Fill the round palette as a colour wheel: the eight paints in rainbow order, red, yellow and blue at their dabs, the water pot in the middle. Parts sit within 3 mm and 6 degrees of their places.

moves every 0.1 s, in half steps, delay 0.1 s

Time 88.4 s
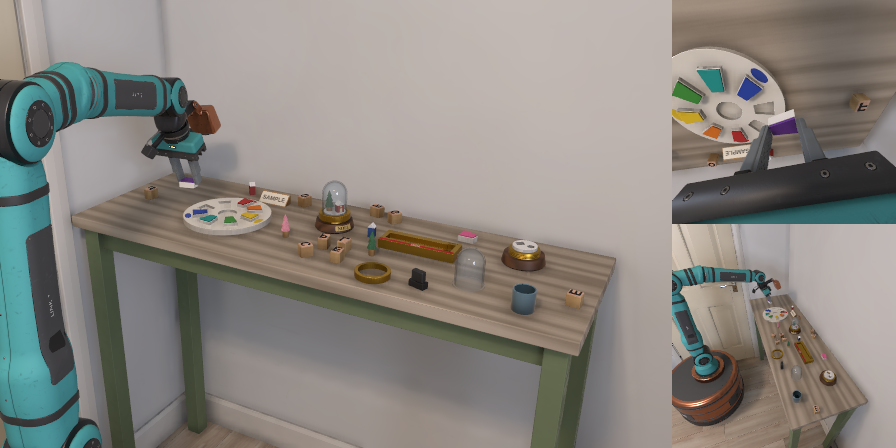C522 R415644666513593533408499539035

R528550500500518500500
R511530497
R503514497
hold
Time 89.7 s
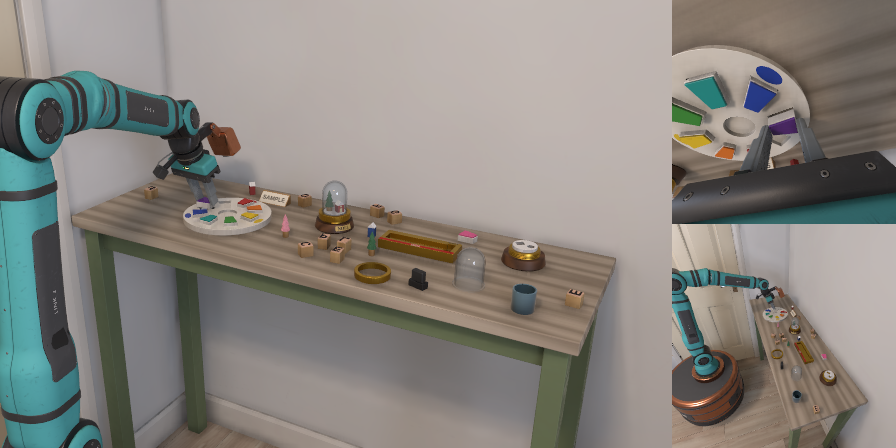C522 R423657666519593531415500553035

R500510497
hold
hold
hold
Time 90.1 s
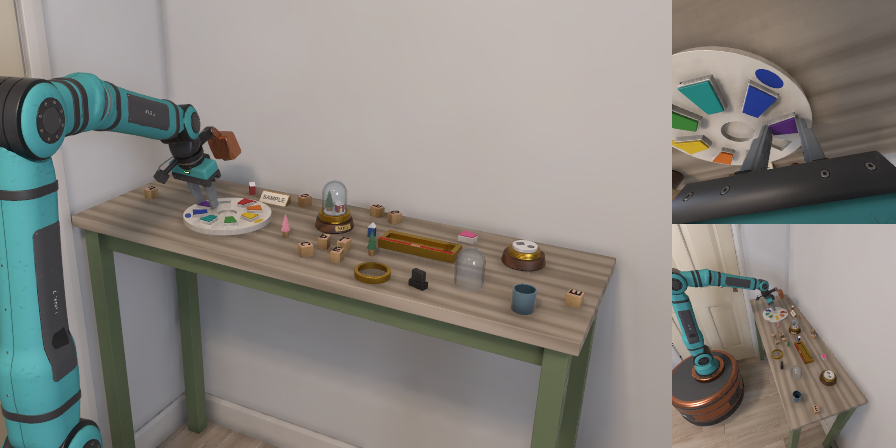C522 R423659666519593531415500553035

R499498499500500500514
hold
hold
hold
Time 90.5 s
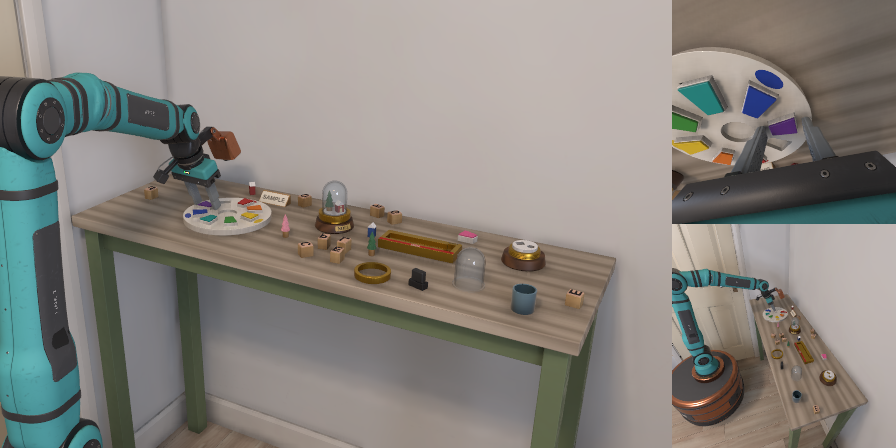C522 R423659666519593531415500553049

R500494497
R500474497
R503448497
R517414494501502499500
R535392490
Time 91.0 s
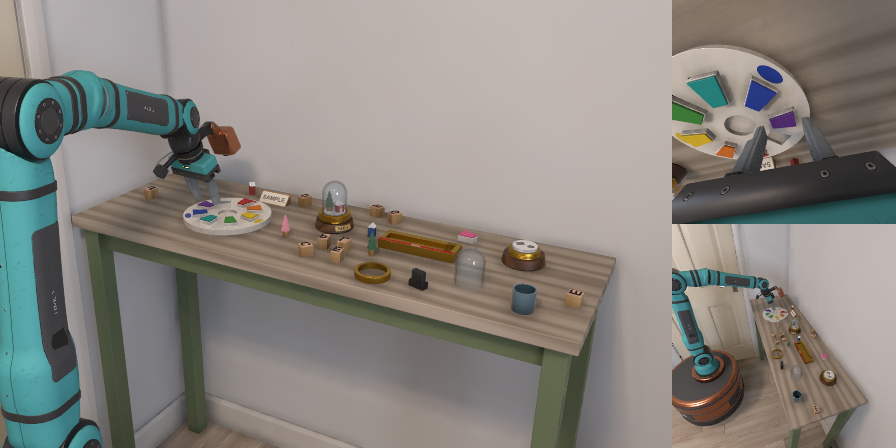C522 R423654666519593531415500553049

R565392482503504497500
R589404478506504497500
R611430472
R624450467506504497500
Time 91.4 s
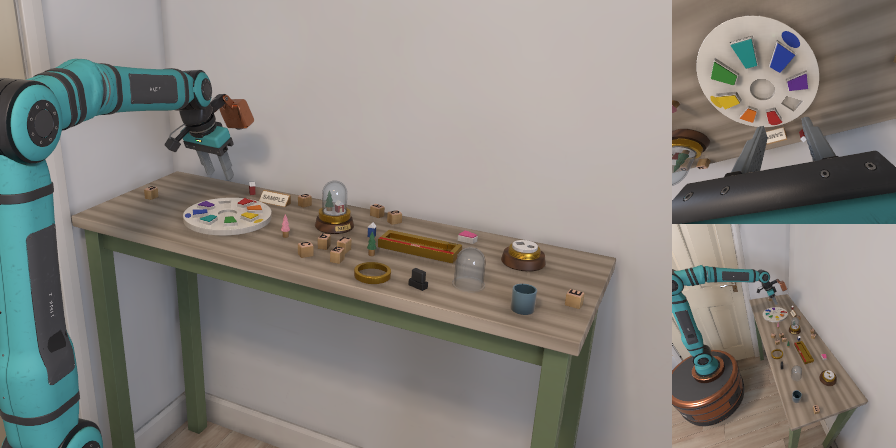C522 R437636663521592533416500554049

R633470465504504496500
R635480464504504496500
R637488463504502496500
R637492463504502496500
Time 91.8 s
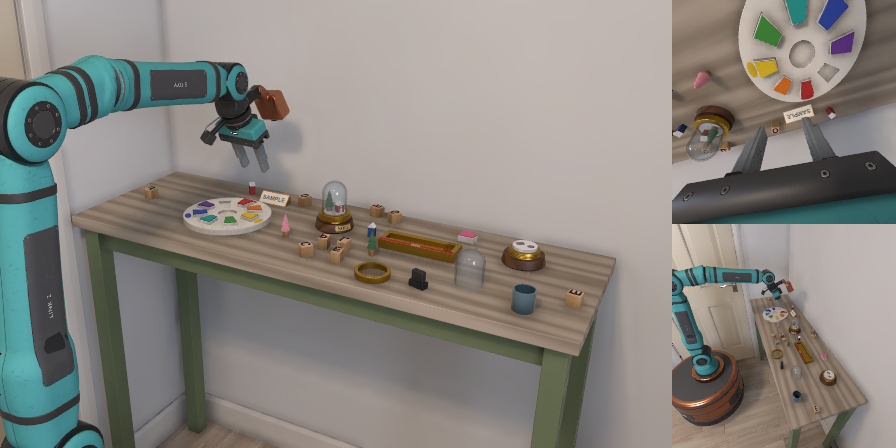C522 R459632658522591534417499556049

R637492463504504496500
R637492463504504496500
R637492463504504496500
R635492464504504496500
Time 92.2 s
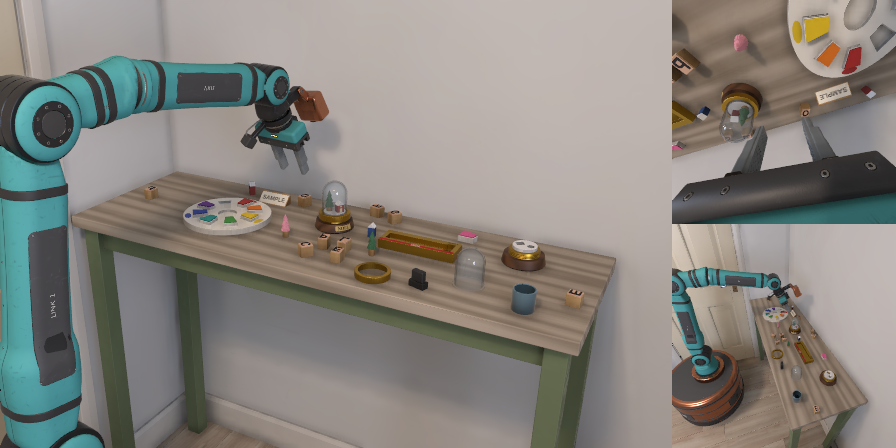C522 R480631653524590536418499557049

R635494464504504496500
R635492464504504496500
R635492464506504494500
R635492464
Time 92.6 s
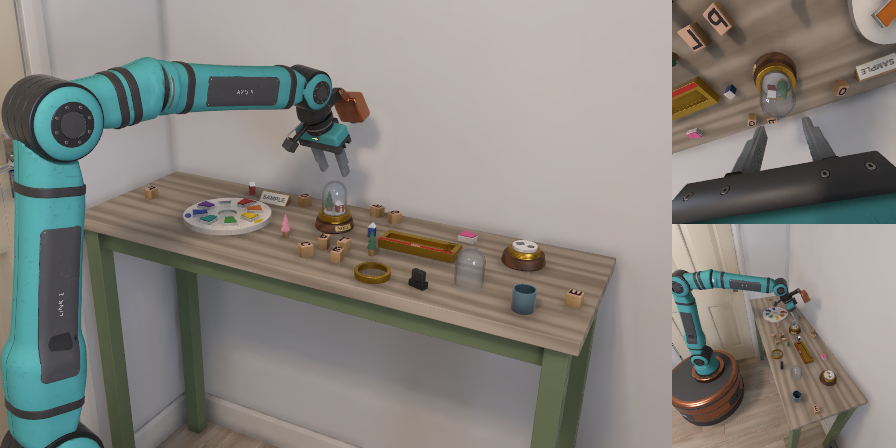C522 R506630646527588538419499559049

R635492464504504496500
R635492464503504494500
R635492464504504496500
R635492464504504496500
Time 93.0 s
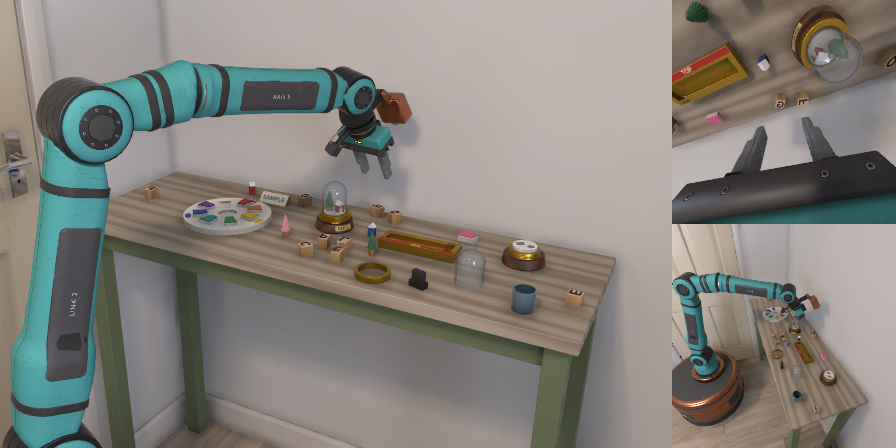C522 R529630641529587540420499560049

R635492464504504496500
R634494466504504496500
R633502465504504493500
R631514466
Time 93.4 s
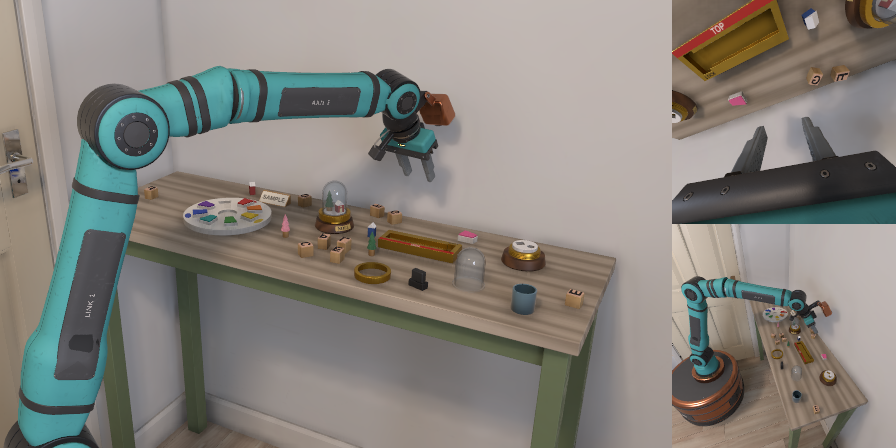C522 R552629635532585541422499562049

R624538467504504496500
R611560472504504496500
R585582476504504496500
R555590484504502496500
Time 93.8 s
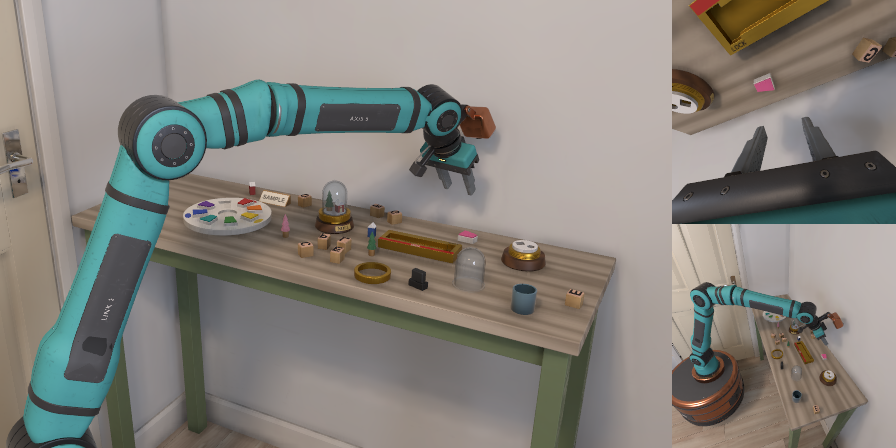C522 R572638631534584542423500564049

R530578490
R511558494
R501532499
hold
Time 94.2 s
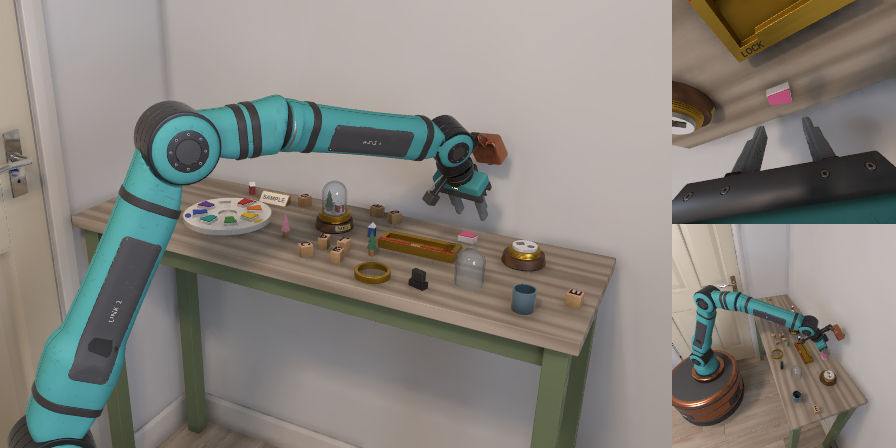C522 R576650630535583543423499564049

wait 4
R496496499
hold
R496494499
hold
R497496500
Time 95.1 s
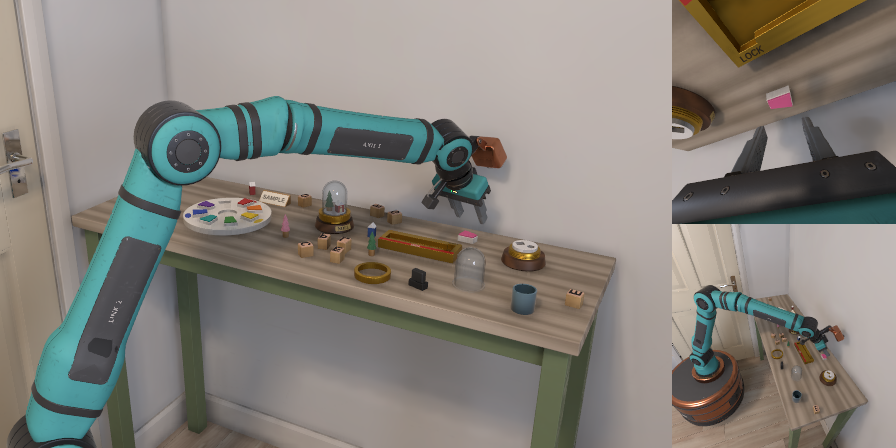C522 R576650630536583543423500564049

hold
hold
R496522499
R496544499
R497556497
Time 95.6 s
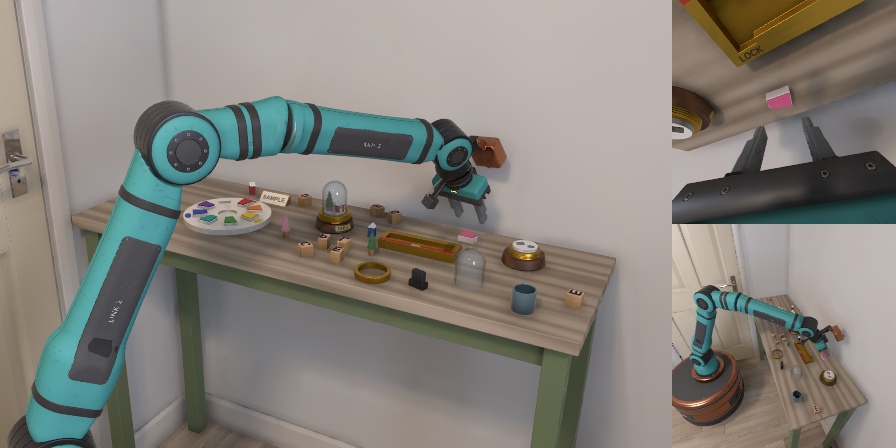C522 R576652630536583543423500564049

R497548497
R497528497
hold
hold
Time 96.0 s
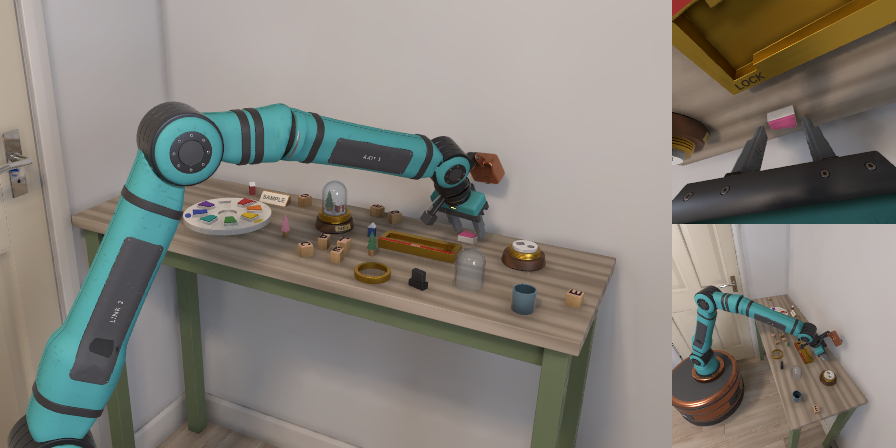C522 R576660630536583543423500564049

hold
R497498500500500500479
hold
hold
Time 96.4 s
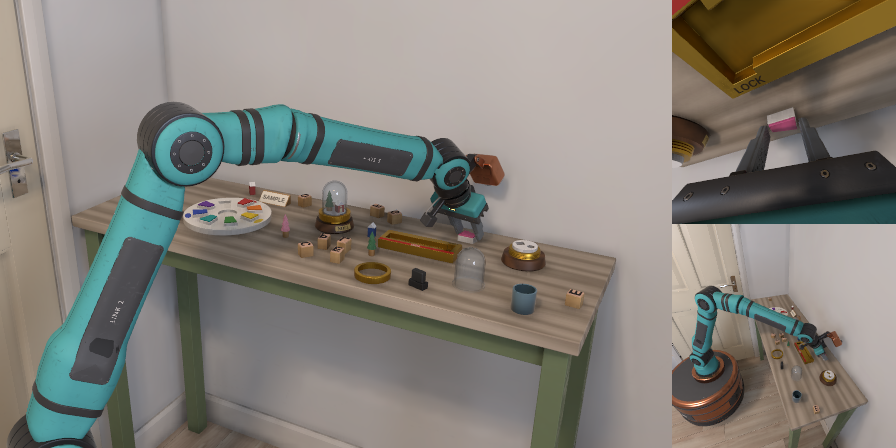C522 R576660630536583543423500564035

hold
R497492497
R497474497
R496446499500500500504
R489410503500504500500
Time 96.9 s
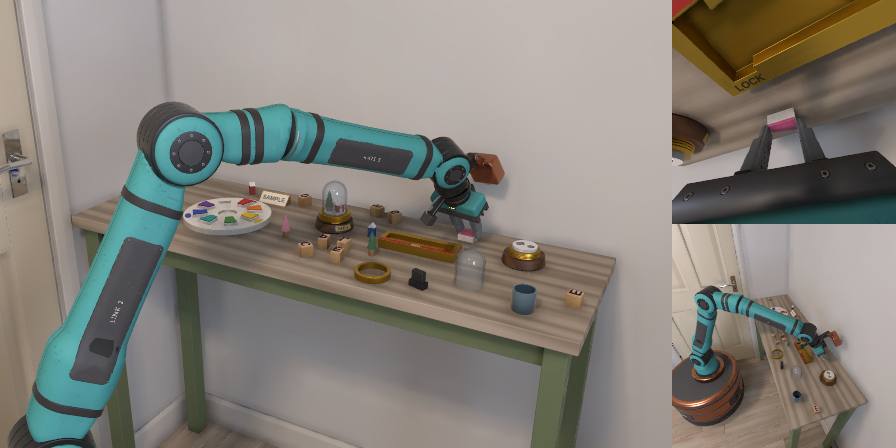C522 R576659629535583543423500564035

R476384507499508499500
R451380513499510499500
R425390522501512499500
R401412529501514499500
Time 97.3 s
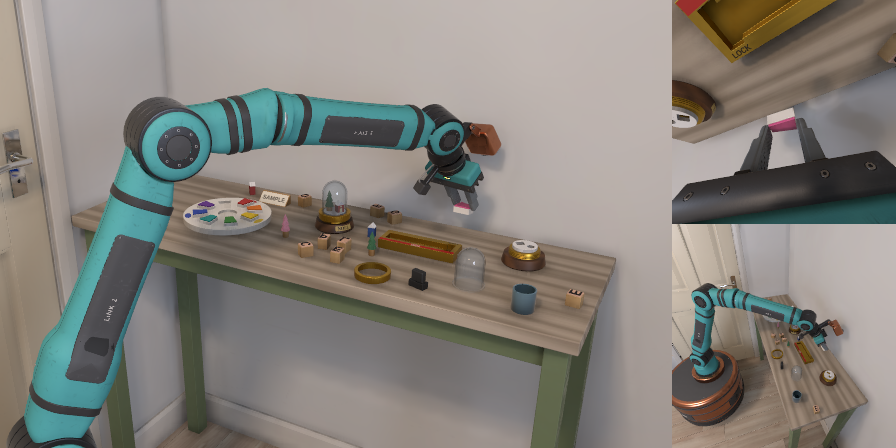C522 R569639632538583541426500568035

R384434535500516500500
R373456538500516500500
R369474540500516500500
R366484540500514500500
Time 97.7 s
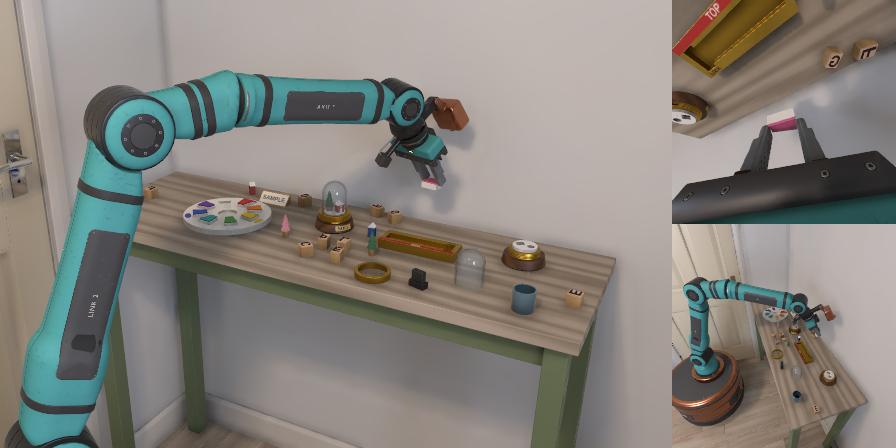C522 R549631638542583537433500574035

R365490541500514500500
R365490541500514500500
R365490541501514501500
R363490540501514501500
